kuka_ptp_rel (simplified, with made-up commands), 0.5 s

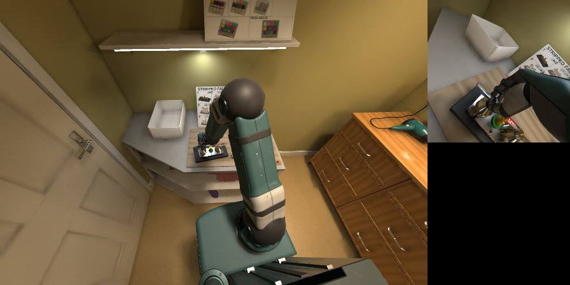R joints -11 31 125 -14 2, 548 113 112, 0 3 -100, 99 16 1, 12, tips 16 32 125, 25 59 126, 7 58 125. Torso joints 655. Base. Head -12 52. Camera 14 157 821, 61 -13 -78, -21 -98 0

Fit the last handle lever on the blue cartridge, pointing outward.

PTP_REL {A1 -0.08, A2 1.75, A3 -0.44, A4 -1.30, A5 -0.59}
GRIP(0.0)
